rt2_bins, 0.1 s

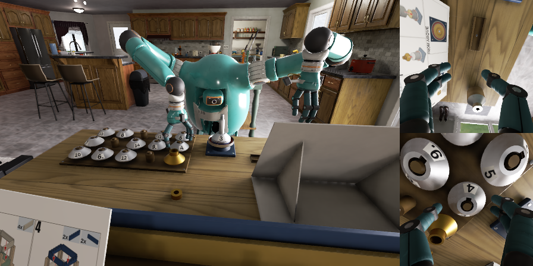R 448 -54 46, -2 1 -100, -84 54 2, 91, tips 0 -55 145, 12 53 147, -12 54 147. L 415 397 204, 0 -1 -100, -95 -30 0, 57, tips 0 37 146, 12 -37 147, -12 -37 147. Base. Camera 1119 260 423, -86 -28 -42, -31 95 0

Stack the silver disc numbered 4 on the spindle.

0 128 128 122 128 128 128 69 128 128 128 128 128 128 128 128 128 128 128 128 128 128 128 141 128 128 128 128 128 128 128 128 128 128 128 128
